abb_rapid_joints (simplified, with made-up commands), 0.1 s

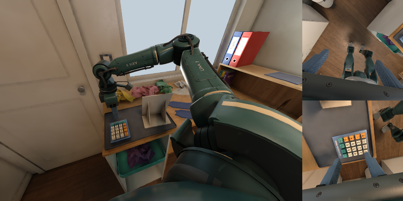R joints 118 44 -121 101 -72 77 166, 465 -221 166, -1 0 -100, -89 45 0, 56. L joints 137 42 -109 107 -53 94 -119, 381 171 335, 0 0 -100, 0 -100 0, 110. Torso joints 460. Base. Head -48 36. Camera 88 -65 503, 54 -60 -59, -74 -67 0
T_ROB_R: MoveAbsJ [118.2,44.1,-120.7,101.3,-71.8,76.9,166.2], v10, fine, tool0;
T_ROB_R: g_MoveTo 56.1;
T_ROB_L: MoveAbsJ [137.4,42.0,-109.0,107.1,-53.4,94.2,-119.4], v10, fine, tool0;
T_ROB_L: g_MoveTo 110.0;
Set_torso [459.9];
Set_base [0.0,0.0,0.0];
Set_head [-48.0,36.1];

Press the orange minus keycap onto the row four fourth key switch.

T_ROB_R: MoveAbsJ [118.1,44.2,-120.7,101.2,-72.0,76.8,166.2], v10, fine, tool0;
T_ROB_R: g_MoveTo 60.1;
